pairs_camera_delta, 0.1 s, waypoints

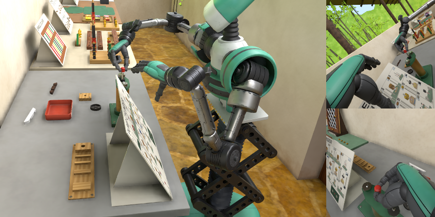R -176 -172 1356, 27 96 -9, -82 18 -54, 4, tips 15 33 124, 16 59 125, 7 45 62, -10 43 55, -22 42 51. L -48 -84 1064, -45 48 75, 49 84 -23, 96, tips 15 12 123, 21 -106 124, 4 -106 125, -13 -107 122, -28 -104 102. Base. Camera 1536, 7 -89 -46

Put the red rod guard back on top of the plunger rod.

R: position x=+0 y=+4 z=+2 grip=-3 thumb thumb_x=+1 thumb_y=+13 thumb_z=-4 index index_x=+2 index_y=-13 index_z=-4 middle middle_x=+0 middle_y=+0 middle_z=+0 ring ring_x=+0 ring_y=+0 ring_z=+0 little little_x=+0 little_y=+0 little_z=+0 | L: position x=+0 y=+0 z=+0 | base forward=+0 left=+0 turn_left=+0.0
